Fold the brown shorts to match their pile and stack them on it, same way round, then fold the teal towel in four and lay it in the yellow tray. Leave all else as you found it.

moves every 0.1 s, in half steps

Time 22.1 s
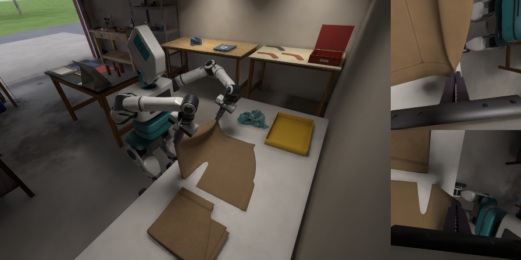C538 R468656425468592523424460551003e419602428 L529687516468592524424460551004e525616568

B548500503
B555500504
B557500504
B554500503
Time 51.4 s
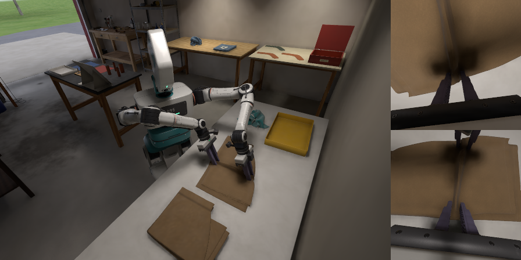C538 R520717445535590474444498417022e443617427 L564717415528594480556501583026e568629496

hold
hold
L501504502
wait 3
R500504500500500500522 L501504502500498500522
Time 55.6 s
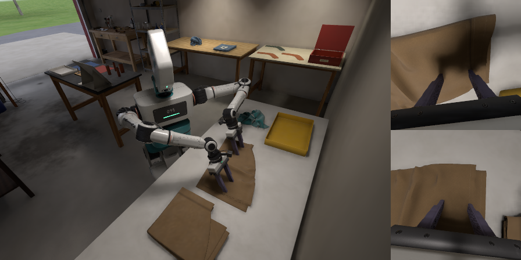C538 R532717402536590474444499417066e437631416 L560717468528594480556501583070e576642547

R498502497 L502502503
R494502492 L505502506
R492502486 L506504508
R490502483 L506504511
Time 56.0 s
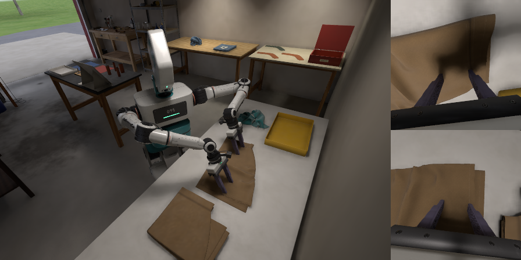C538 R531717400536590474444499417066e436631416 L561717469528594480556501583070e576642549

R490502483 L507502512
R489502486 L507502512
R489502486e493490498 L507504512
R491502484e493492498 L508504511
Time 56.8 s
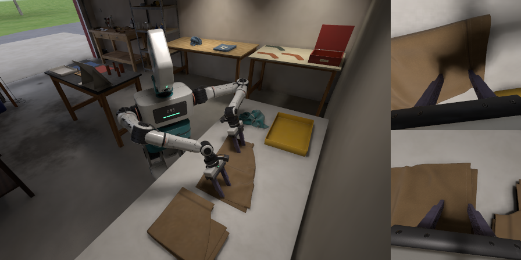C538 R527717396536590474444499417066e433630413 L563717473528594480556501583070e574645555

L502504503
hold
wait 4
R500486500501502502500 L501488502500498503500
R500470503503506500500 L503472498501494504500
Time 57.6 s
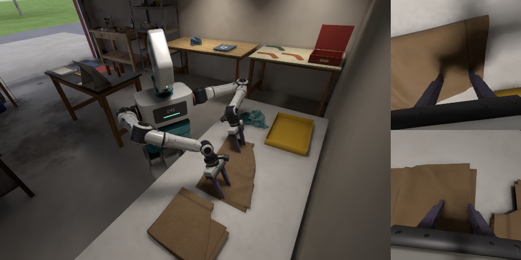C538 R527715395535590474443499418066e432630413 L564715473527594480555502584070e574645555

R499452508507514500500 L503454490499488506500
R497446512510520500500 L502446486499482508500
R496462515510524500500 L504464482500474510500
R496488518510528500500 L504488479502470509500
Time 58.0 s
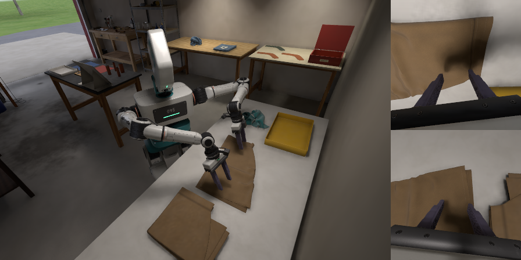C538 R526706398531592475430505428066e432625415 L564706470524596484540505591070e575642551

R494502519511530502500 L503500478503468508500
R494502522510530500500 L503502478500468507500
R494500525510530500500 L505502476500468507500
R494500525510530500500 L503502475500468507500
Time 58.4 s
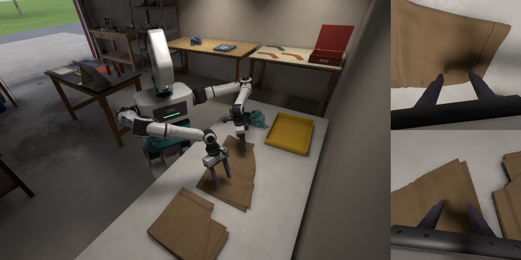C538 R525706403526594476416510447066e435623417 L565707465522597492516505599070e577637542

R493502528510530500500 L504500472500468507500
R493502530510530500500 L504500469500468507500
R491502532510530500500 L504502469502470509500e499478456
R493502533510530500500 L503502468502470509500
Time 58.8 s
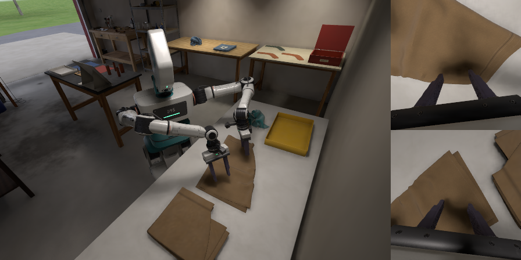C538 R523707410521595478406513469066e437622419 L566707458517599498492504600070e577633532

R492502536510530500500 L503500465500468507500
R492502539510530500500 L502502463500468507500
R490502540510530500500 L503502460500468507500
R490502543510530500500e511488514 L504502459500468507500
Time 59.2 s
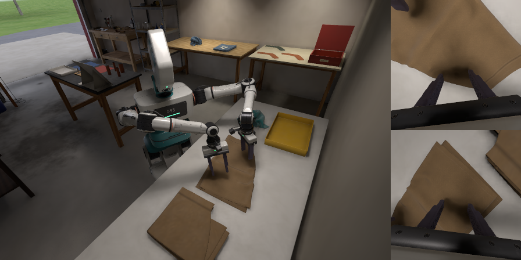C538 R522707418516597481401515493066e439620422 L566707450511599503467501594070e576631521

R491504544510530500500e510486517 L505502456500468507500
R491504544510530500500 L503504455499470508500
R489504548511528502500 L502504453500470507500
R489502551511528502500 L504504452500468507500
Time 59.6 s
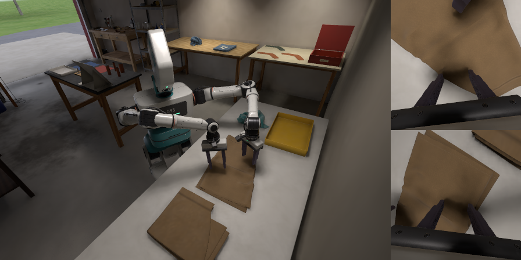C538 R520708429512598485402515516066e441618425 L567708439504600506446497584070e574630511

R490504553510530500500 L504504449500468507500
R489506556510530500500 L505504446500468507500
R489506558510530500500 L505504444500468507500
R489504558510530500500 L505506444500470507500
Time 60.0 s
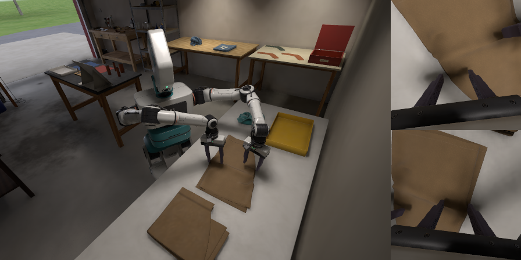C538 R518709441509599490409513539066e443616428 L567709427496600507427492568070e570632499

R490504553510526500500e505500506 L504506449499472506500
R491504544507522500500e503510498 L502504456498476504500
R493504533506516501500 L502502466500484503500
R495502524504510499500 L502502476500490503500
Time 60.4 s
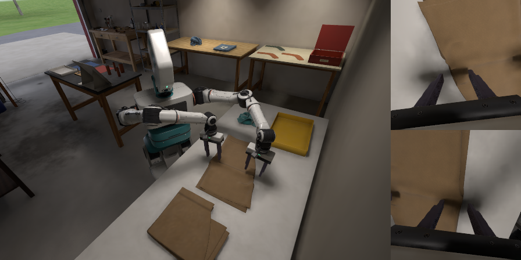C538 R516709450508599493416511553066e445617429 L568709419491599507418489555070e565635489

R497502512 L502502489
L500500497499498498500
hold
hold
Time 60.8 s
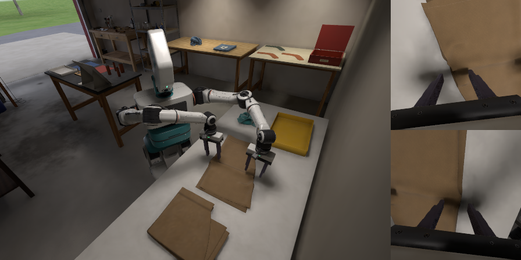C538 R516709451509599494417511554066e445617429 L568710418492599506417489554070e564635488

hold
hold
L503500500
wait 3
R500506500500500500481 L500504500500500500478
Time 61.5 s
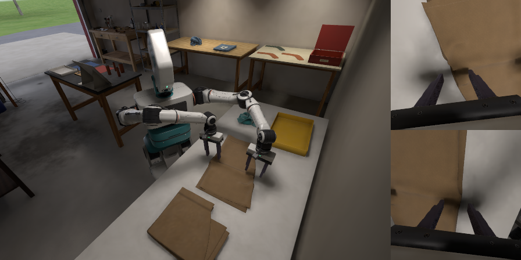C538 R516710451509599494417511554066e445617429 L568710418492599506417490554070e564635488

R500510500e502516493 L500510500
R500516500e504524489 L498516501
R500522500e504526489 L497522502
R500524500 L497524502
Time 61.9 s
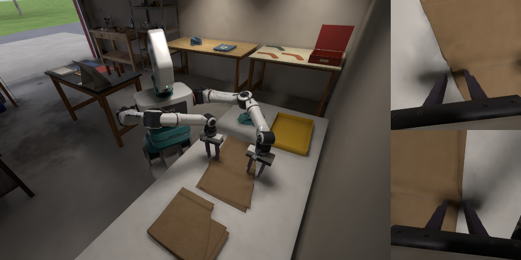C538 R516713451509599494417511554047e445621427 L568713418492599506417490554048e564636488

R500524500 L497526502
R500520500 L497522502
R500516500 L498518501
R500514500 L501514502
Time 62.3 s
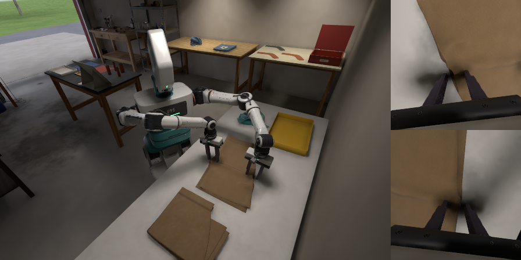C538 R516717451509599494417511554047e446624427 L567718419492599506417490554048e565638488

R500510500 L500508500
hold
hold
R505504496500500500487 L494504505500500500486
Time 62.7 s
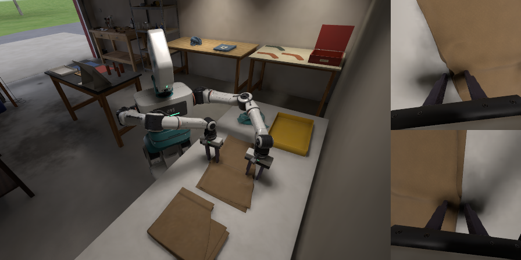C538 R516718451509599494417511554047e446624427 L567718419492599506417490554048e565639488

R511502494 L489504508
R510502493 L490504507
hold
R502502499
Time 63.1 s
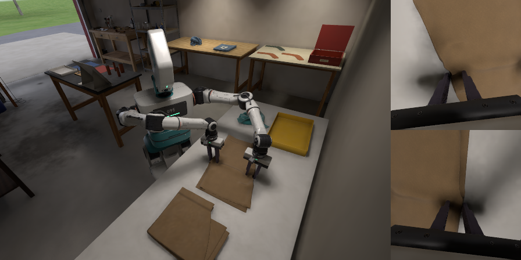C538 R517718450509599494417511554034e447625427 L566718420492600506416490554034e566638489

hold
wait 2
R506502495500500500490 L494502505501500502490
R511502492500500500490e503514498 L489502508501500502490
R508502494500500500490e503514498 L492502506500500500490
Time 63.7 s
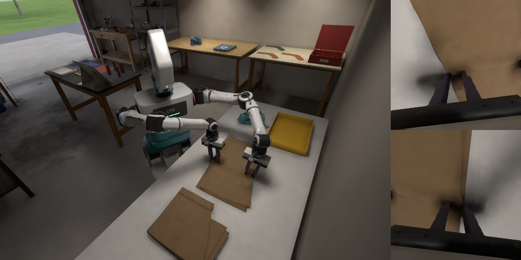C538 R519718449509599494417511554034e447626427 L564718421491599506417489554025e566638490

Re502508499 L497502502500500500490e500492500
R502500499500502500494 L500502500500500500495
R500502500 L500502500
hold
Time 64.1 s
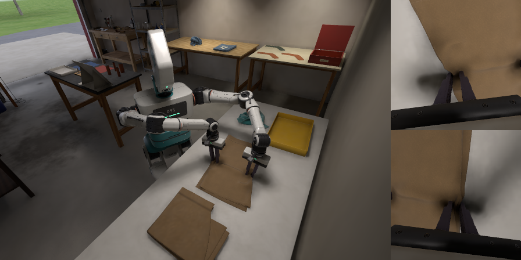C538 R519718449509599494417511555021e447627427 L564718421491599506416490554020e566637490

R500502500
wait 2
R505502496500498500490 L495502504500500500490
R508502494500498500490e502514496 L490502507500500500490
R506502495501500502490 L492502506502500499490
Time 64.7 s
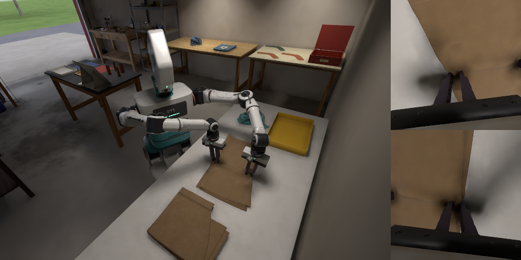C538 R520718449509599494417511554021e447628426 L563718422492599505416490554020e567637491

hold
R502502499500500500493 L497504500501502502494
R502502499500500500494 L499504498501502502494
R502504499500500500495
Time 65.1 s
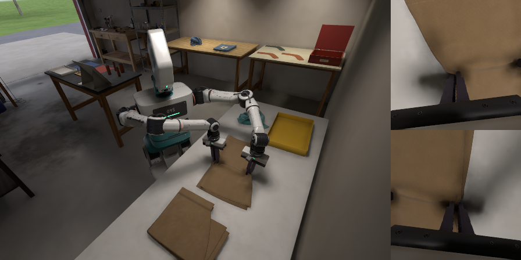C538 R520718448508599494417510554011e447629426 L563718422492599507417490555004e566636491

R502504499500500500495
R500504500500500500495
hold
R502504499
hold
R503498500 L502500499
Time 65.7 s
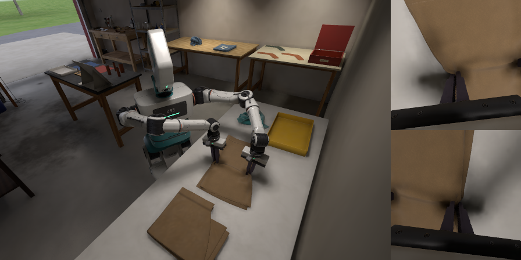C538 R520718448508599494417510554010e447629426 L563718422492599507417489555004e566636491

R501490502499500498500 L502492499499500498500
R501482502499500496500 L503480500
R502472503501500494500 L501470502499500496500
R502468503502500496500 L501466502501500494500
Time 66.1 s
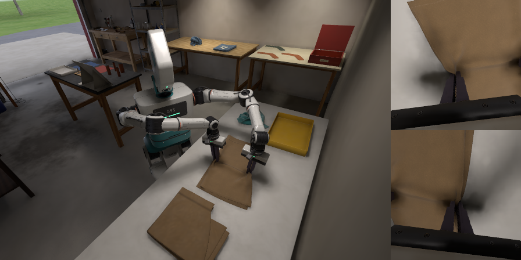C538 R520714449511599494417513554009e446626426 L563714422494600506417491555003e567634492

R502468503500500497500 L502468503
R502468503500500497500 L501468502500500497500
R502468503502500496500 L502468503502500496500
R500472503502500496500 L502472503502500496500
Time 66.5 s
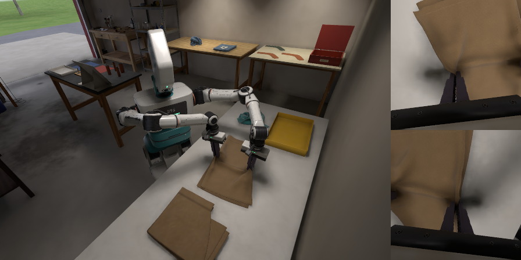C538 R521707449514599494417514555009e444623425 L564707423497600507416493555003e566631492

R500478503500500497500 L501476502500500497500
R501482502 L501484502500500497500
R501488502 L503488500
R500494500502500499500 L500494500
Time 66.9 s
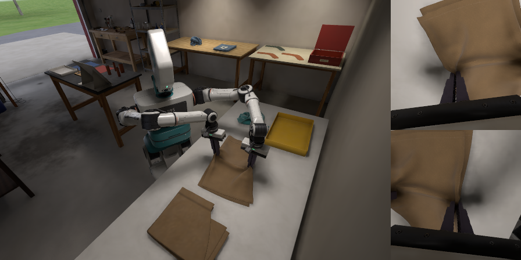C538 R521703450515599495418515555009e443621425 L564703423499600508416495555003e566629493

hold
hold
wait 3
L500498500
R501492502500500497500 L501492502500500497500
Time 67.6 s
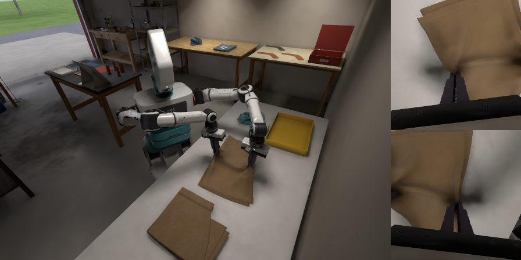C538 R521703450516599495418516555009e443621425 L564703423499600508416495555003e566629493

R502482503502500496500 L502482503502500496500
R502468506502502493500 L504468505502500493500
R504458509504502492500 L504458505504502492500
R504452509506502491500 L503452508506502491500
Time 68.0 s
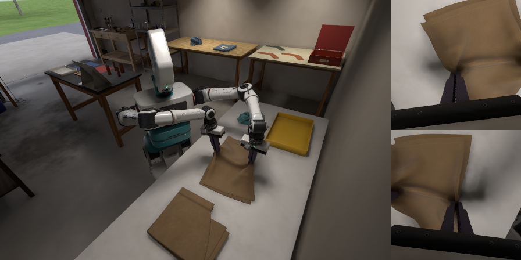C538 R522696451520598497419519556009e440618424 L565696424503599510417497555003e565626493

R504454509506502491500 L503454508506502491500
R504454509506502491500 L505454506504502489500
R504454509506502491500 L505454506504502489500
R504460509504500492500 L502460506504500492500
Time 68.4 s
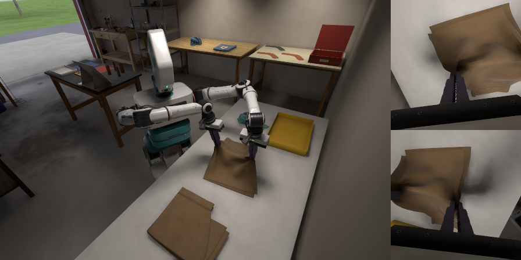C538 R523686453527596500422522558009e436615422 L566686426511599513417502556003e562620492

R503466508502500493500 L504466505504500495500
R504474505504500495500 L502476503504502495500
R501484502 L501482502
R500492500
